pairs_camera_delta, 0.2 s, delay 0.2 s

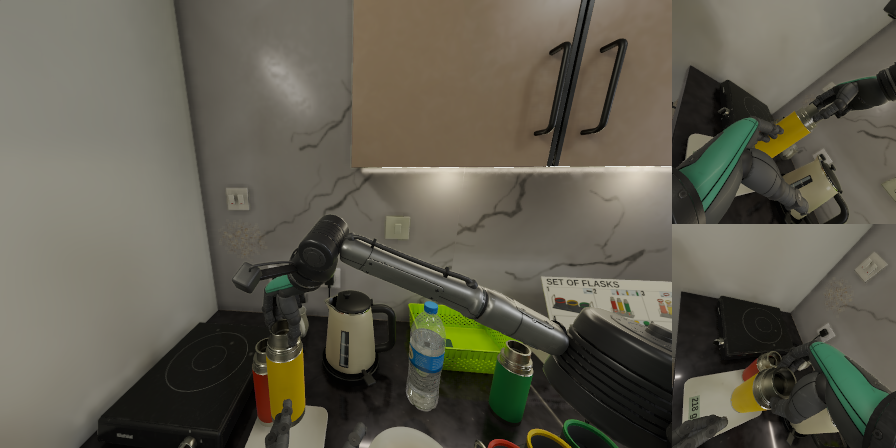R -95 198 413, 0 97 23, -67 -17 72, 39, tips 15 20 124, 24 75 126, 6 74 125, -10 43 56, -22 42 51. L -22 298 338, 27 -23 94, 96 5 -26, 96, tips 15 12 123, 21 -106 124, 4 -106 125, -13 -107 122, -28 -104 102. Base. Head 6 11. Camera 597, 0 -97 -23

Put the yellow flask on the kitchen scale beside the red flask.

R: position x=-57 y=+61 z=-18 rotation rx=+0.2 ry=-0.1 rz=+0.2 grip=-15 thumb thumb_x=+2 thumb_y=+24 thumb_z=-6 index index_x=-1 index_y=-12 index_z=-2 middle middle_x=+0 middle_y=-11 middle_z=-3 ring ring_x=+0 ring_y=+0 ring_z=+0 little little_x=+0 little_y=+0 little_z=+0 | L: position x=+0 y=+0 z=+0 rotation rx=+0.0 ry=+0.0 rz=+0.0 thumb thumb_x=+0 thumb_y=+0 thumb_z=+0 index index_x=+0 index_y=+0 index_z=+0 middle middle_x=+0 middle_y=+0 middle_z=+0
